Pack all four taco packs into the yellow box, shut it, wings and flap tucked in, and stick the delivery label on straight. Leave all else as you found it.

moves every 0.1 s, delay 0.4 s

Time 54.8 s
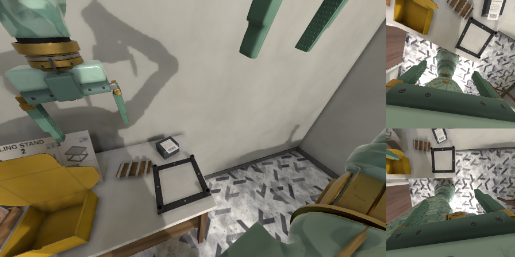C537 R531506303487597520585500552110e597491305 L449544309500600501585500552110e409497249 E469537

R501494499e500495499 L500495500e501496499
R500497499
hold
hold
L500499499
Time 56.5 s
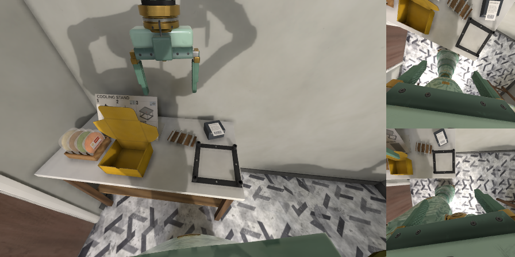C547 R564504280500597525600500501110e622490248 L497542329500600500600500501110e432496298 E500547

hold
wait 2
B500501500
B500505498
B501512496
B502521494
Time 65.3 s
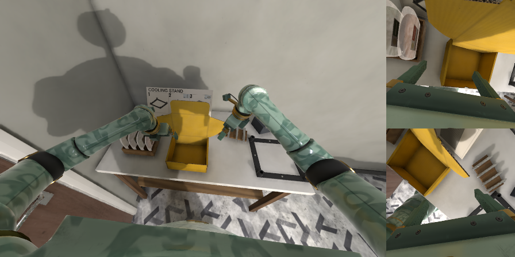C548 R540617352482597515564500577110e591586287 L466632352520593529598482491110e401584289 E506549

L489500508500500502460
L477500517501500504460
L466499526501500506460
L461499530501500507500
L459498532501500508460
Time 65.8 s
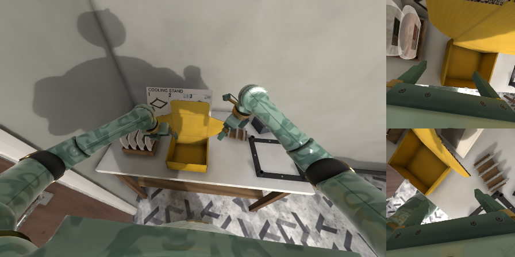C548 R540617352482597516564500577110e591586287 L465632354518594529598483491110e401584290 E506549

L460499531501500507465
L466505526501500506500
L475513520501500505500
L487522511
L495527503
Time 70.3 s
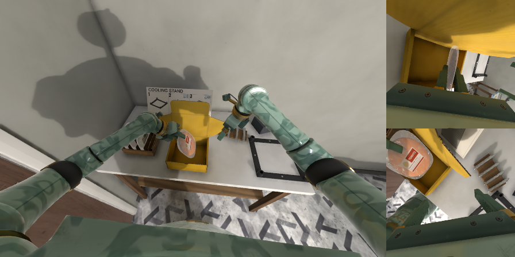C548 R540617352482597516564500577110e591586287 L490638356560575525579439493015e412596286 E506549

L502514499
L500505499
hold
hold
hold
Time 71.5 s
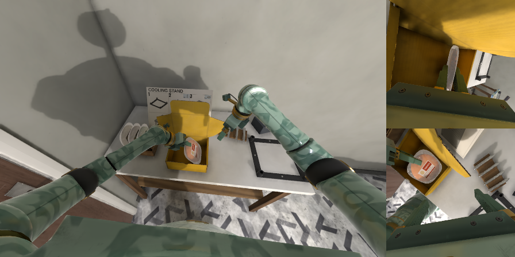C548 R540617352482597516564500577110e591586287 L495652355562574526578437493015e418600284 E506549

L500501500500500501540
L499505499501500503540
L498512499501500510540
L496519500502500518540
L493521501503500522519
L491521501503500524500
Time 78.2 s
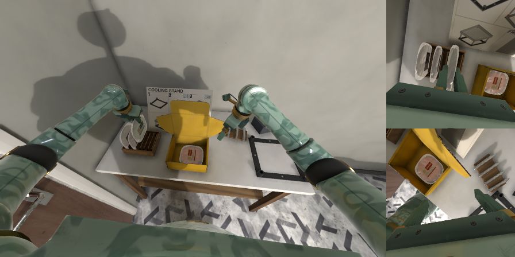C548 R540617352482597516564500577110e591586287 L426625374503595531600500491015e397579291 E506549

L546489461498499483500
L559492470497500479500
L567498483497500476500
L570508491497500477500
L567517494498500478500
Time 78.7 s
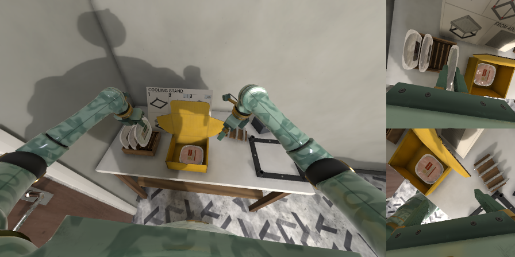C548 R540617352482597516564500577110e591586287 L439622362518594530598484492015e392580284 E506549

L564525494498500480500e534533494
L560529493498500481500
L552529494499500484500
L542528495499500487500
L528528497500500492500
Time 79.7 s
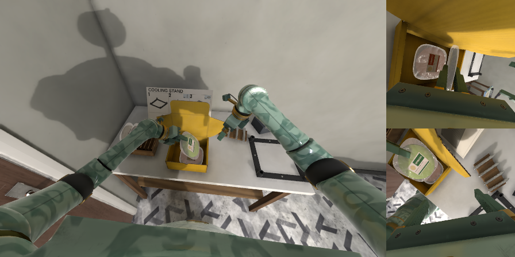C548 R540617352482597516564500577110e591586287 L491642356567570525573432493015e415602280 E506549

hold
hold
L500502499500500500540
L500504500500500502540
L499508500501500509540
L498513500502500517540
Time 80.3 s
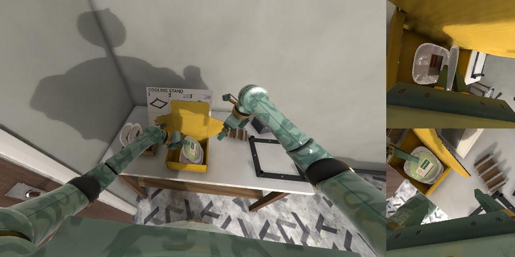C548 R540617352482597516564500577110e591586287 L493650355567570525573432494015e420604279 E506549

L497516500502500521540
L496517500503500522524
L493517500503500523500
L492516501503500523500
L492510501502499521500
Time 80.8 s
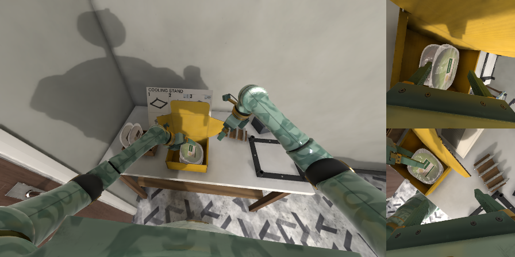C548 R540617352482597516564500577110e591586287 L493654355555579526583445493097e422604281 E506549

L493500501502499518500
L495478500501500511500
L497458500
L492449500
L483451500
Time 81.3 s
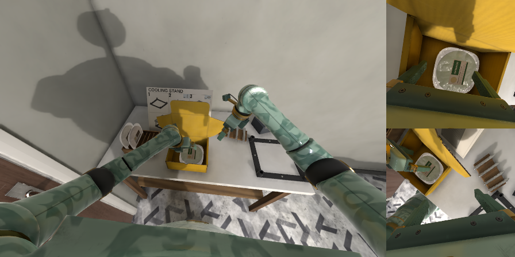C548 R540617352482597516564500577110e591586287 L489661356518594530598483492110e430603286 E506549

L465463500499500499500
L448476500499500498500
L439483500499500498500
L437485500499500498500
L440486499499500498500
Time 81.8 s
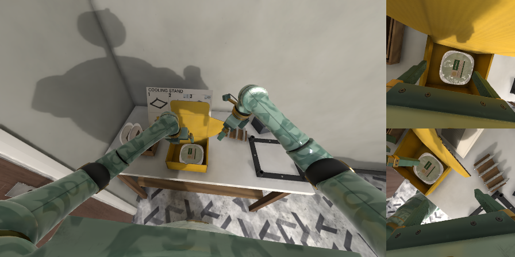C548 R540617352482597516564500577110e591586287 L484641356515594530599487492110e426600288 E506549

L444487499
L457490499500500499500
L470492500500500499500
L485496500
hold
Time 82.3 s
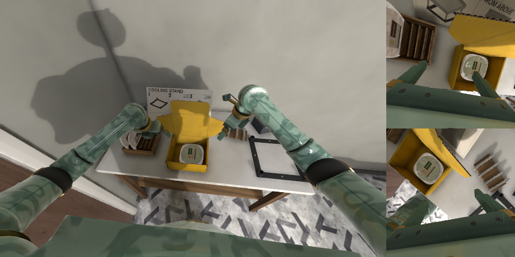C548 R540617352482597516564500577110e591586287 L451631355518594530598484492110e400592280 E506549

hold
hold
L489500508500500502460
L477501517500501504460
L466502525500501506460
L461503529501500507466
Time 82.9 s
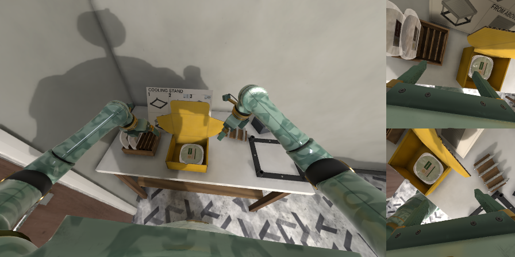C548 R540617352482597516564500577110e591586287 L443630355519594530598483492110e395589278 E506549

L459502531501500508500
L460503531501500508500
L467508526501500506500
L475515519501500505500
L486522510
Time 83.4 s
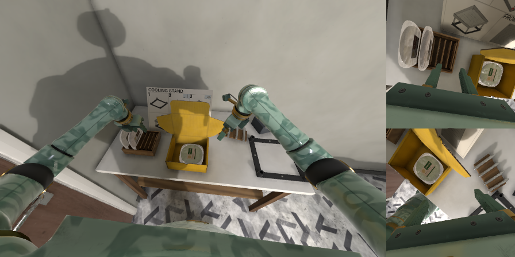C548 R540617352482597516564500577110e591586287 L430631364512595530599490491036e395586282 E506549

L495527503
L500527499
L501522499
L500513499
hold
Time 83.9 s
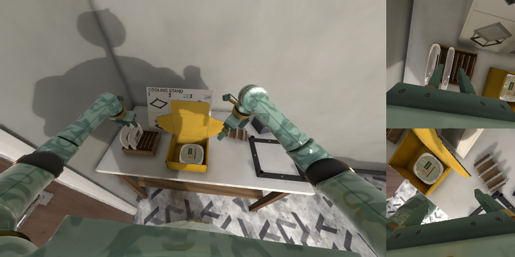C548 R540617352482597516564500577110e591586287 L414638376503595530600499491036e400585288 E506549

hold
hold
hold
hold
L500499500501500500464
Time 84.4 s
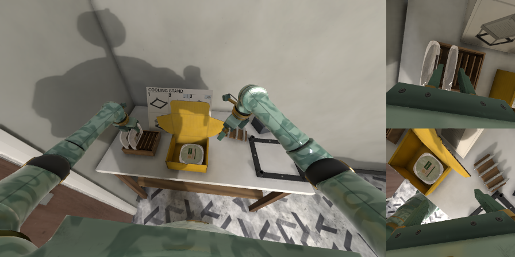C548 R540617352482597516564500577110e591586287 L414646376503595530600500491036e402587288 E506549

hold
L500500500500500500500
hold
L501500499
hold
L500493499
L500481500
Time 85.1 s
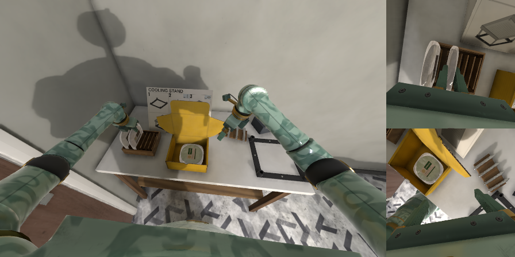C548 R540617352482597516564500577110e591586287 L414646376503595531600500491015e402587288 E506549

L500467501
L500457500
L500459499
L500468500
L500480500
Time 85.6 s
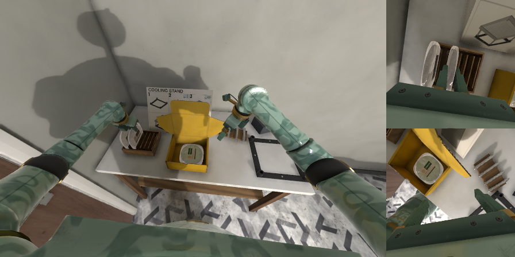C548 R540617352482597516564500577110e591586287 L415641376503595531600500491015e400586288 E506549

hold
hold
hold
L513496490500500497500
L527494479499500493500
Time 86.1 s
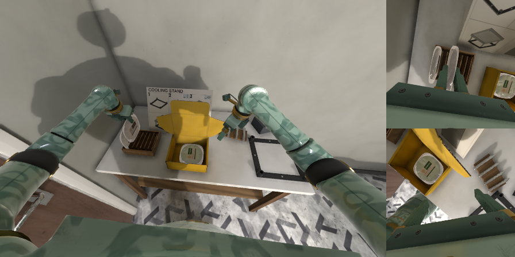C548 R540617352482597516564500577110e591586287 L415626376503595531600500491015e397581289 E506549

L541492468499500489500e492510483
L550491463498499486500
L559492466498499483500
L565494474498500482500
L570499483497501481500
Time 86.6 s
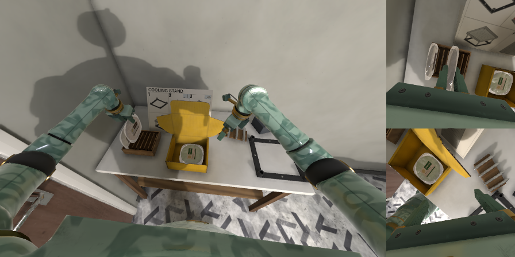C548 R540617352482597516564500577110e591586287 L420624372507595531599495491015e396582286 E506549

L570504490497501480500e527523501
L568515493498500478500
L564525493498500478500
L560531493498500478500
L556532494498500479500
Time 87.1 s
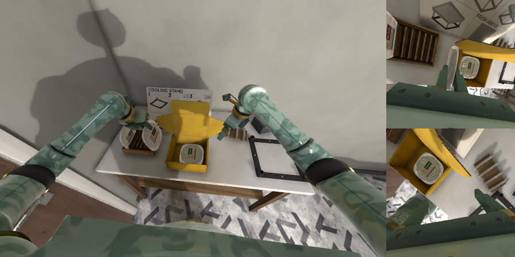C548 R540617352482597516564500577110e591586287 L450622359534590528594467492015e397589282 E506549

L545531495499499483500
L531529496499499489500
L518526497500500494500
L510523498
L504514499
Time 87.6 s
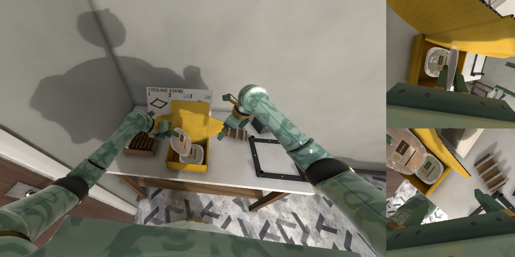C548 R540617352482597516564500577110e591586287 L485636356567570525573432494015e418605277 E506549

hold
hold
hold
L500501499500500501540
L500504499500500504540
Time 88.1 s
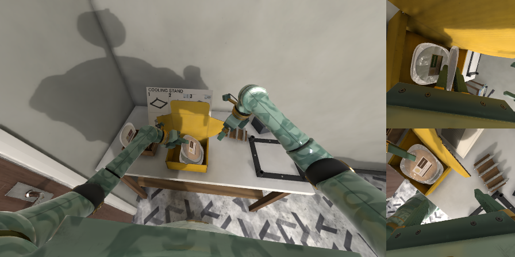C548 R540617352482597516564500577110e591586287 L492647356572565525568427494015e424608275 E506549

L500507499501500511540e505500503
L500510500502500518540e508499506
L499512500502500522540
L498514500502500524517
L495516501503500524500
L493515501503500524500
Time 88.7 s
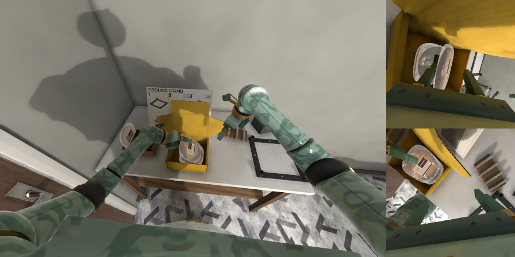C548 R540617352482597516564500577110e591586287 L492649355565572526575435494079e425607276 E506549

L493506500502500521500
L493492500502500516500
L495471500501500509500
L493455500
L477455501500500501500
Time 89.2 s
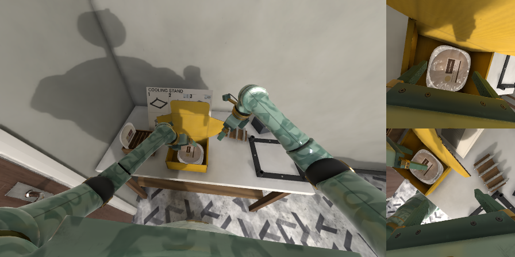C548 R540617352482597516564500577110e591586287 L490657356534590528594467492110e430606281 E506549

L457466501
L441478501
L434485501
L432488502
L433488501
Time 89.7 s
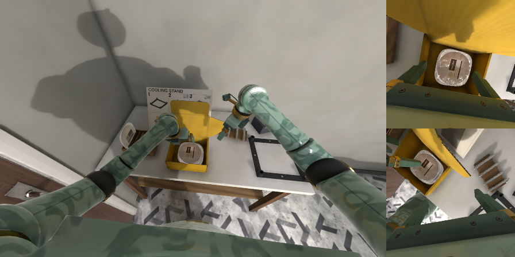C548 R540617352482597516564500577110e591586287 L482640356519594530598483492110e425603283 E506549

L435488501e462486486
L439490501
L452492501
L467494501
L483497500
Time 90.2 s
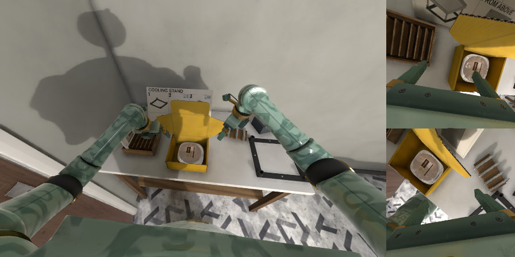C548 R540617352482597516564500577110e591586287 L449633356519593530598483491110e403597277 E506549

hold
hold
hold
hold
L489500508500500502460
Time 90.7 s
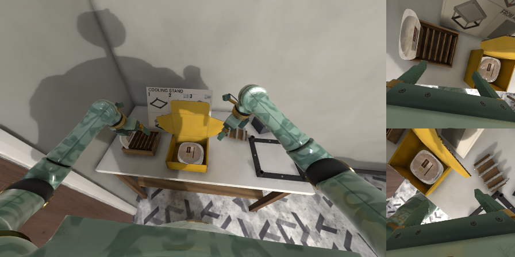C548 R540617352482597516564500577110e591586287 L431629356519593530598482491110e395593273 E506549

L477501517500500504460
L467502526501500506460
L462502530501501507466
L459502532501501508500
L459503531501501508500
L466508526501500507500
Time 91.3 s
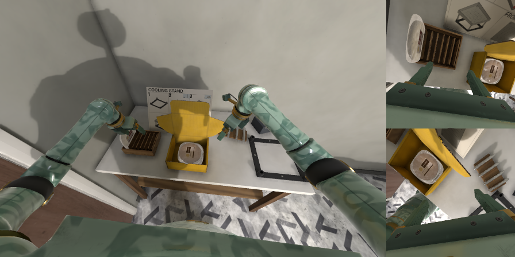C548 R540617352482597516564500577110e591586287 L424630361516594529599486491058e396591277 E506549

L475514519501500505500
L487522510501500503500
L495527503
L499526500501500501500
L500522499
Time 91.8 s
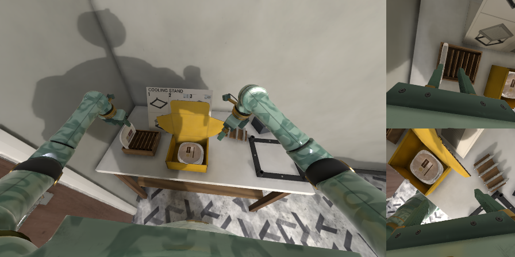C548 R540617352482597516564500577110e591586287 L405633376505595530599498490036e400586287 E506549

L500512499
hold
L500500500
hold
hold
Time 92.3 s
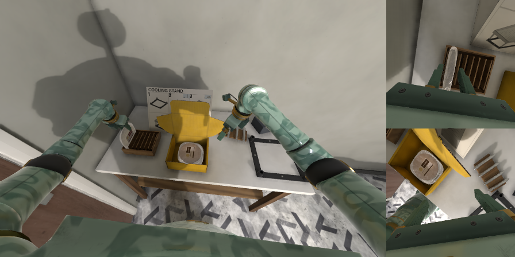C548 R540617352482597516564500577110e591586287 L402645377503595530599500490036e403588288 E506549

L500499499500500500464
hold
hold
hold
L501500500
hold
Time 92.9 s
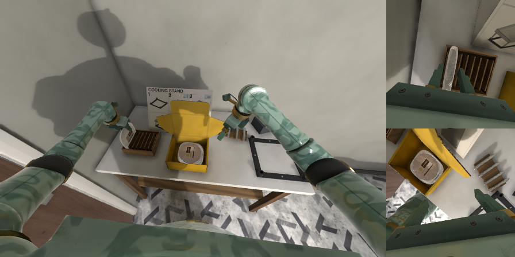C548 R540617352482597516564500577110e591586287 L402646377503595531599500490021e403588288 E506549

L500498500
L500487500
L500473500
L500461500
L500457500
L500462500
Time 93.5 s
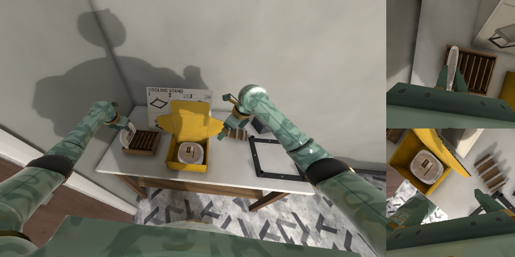C548 R540617352482597516564500577110e591586287 L403646377503595531599500490015e403588288 E506549

L500473500
L500486500
hold
hold
hold
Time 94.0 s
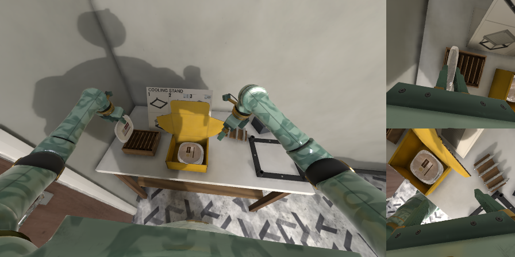C548 R540617352482597516564500577110e591586287 L403629377503595531599500490015e399584288 E506549

L515497491500500497500
L531495482500499493500
L546494473499499490500e498515483
L556493468498499488500
L563493466498499487500
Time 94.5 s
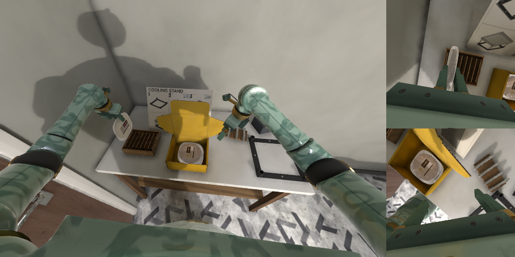C548 R540617352482597516564500577110e591586287 L403625377504595531599499490015e399583289 E506549

L565493468498499486500
L568494476498500485500
L571496484498500484500e522517500
L572504490498500481500e531523500
L571514493498500478500e535526494
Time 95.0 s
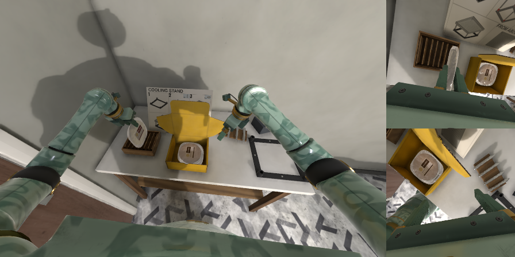C548 R540617352482597516564500577110e591586287 L430622363521593530598481492015e398590281 E506549

L566526494498500475500e537528487
L560533494498500474500e539528482
L554535494498500475500e539524482
L547533495498500478500e536518486
L534529496499500486500
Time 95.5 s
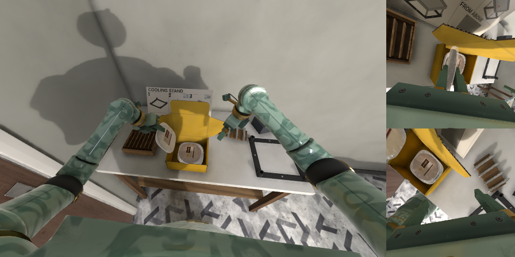C548 R540617352482597516564500577110e591586287 L469627357554580526584446493015e413602277 E506549

L520523498500499493500
L508513499
hold
hold
hold
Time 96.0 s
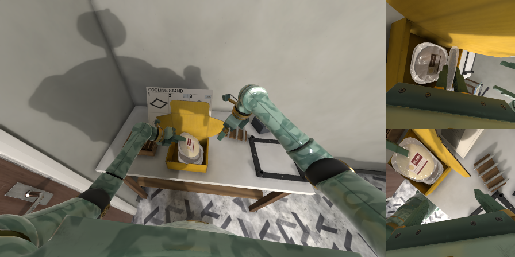C548 R540617352482597516564500577110e591586287 L489642356576561525563423495015e428610272 E506549

L500501500500500501540
L500502500500500503540
L501504499501500510540
L502505499502500517540
L502507499502500521540
L500509500502500523516
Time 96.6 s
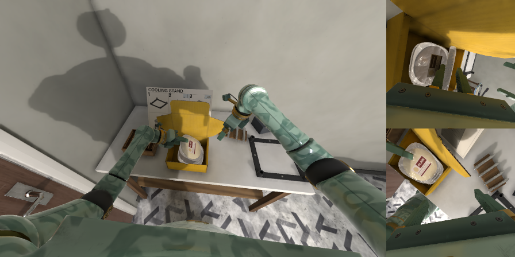C548 R540617352482597516564500577110e591586287 L490645356575561525564424495054e430611272 E506549

L497511500502500524500
L495513500503500524500
L494512501503500523500
L493507500502500521500
L495485500501501513500
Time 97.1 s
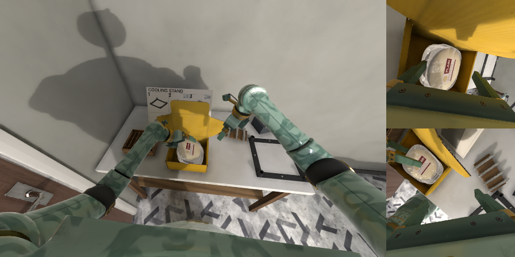C548 R540617352482597516564500577110e591586287 L491649356552581527585448493110e431610274 E506549

L495463500501502506500
L485453502501510503500
L473455503501519505500
L463462505501527506500
L459468506501531507500e472483516
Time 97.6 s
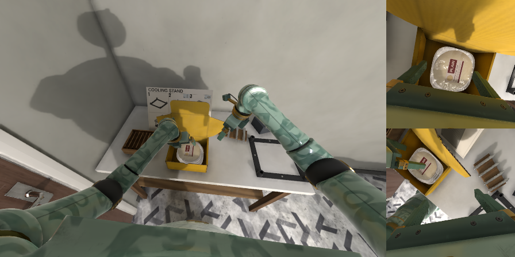C548 R540617352482597516564500577110e591586287 L488649356523593529597478492110e436608279 E506549

L457471506501532507500
L456472505501532507500
L456472505501532507500
L458473505501531507500
L466478504501525506500
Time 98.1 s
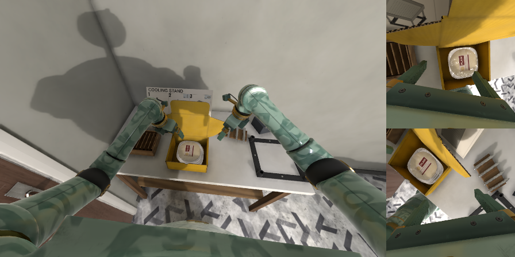C548 R540617352482597516564500577110e591586287 L470627358524595522585490449110e423600287 E506549

L476484502500517504500e489488506
L487492501500509502500
hold
hold
hold
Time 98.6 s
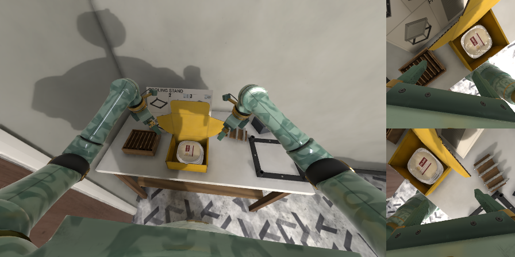C548 R540617352482597516564500577110e591586287 L452615360521597513553499415110e412590292 E506549

R499496507500493500460 L502496507500507501460
R498492515499485499460 L505493514500516502460
R498488524499478498460 L507491522499523503460
R498487528499473497465 L507490526499527503460
R497485530499472497500 L507488528500528503467
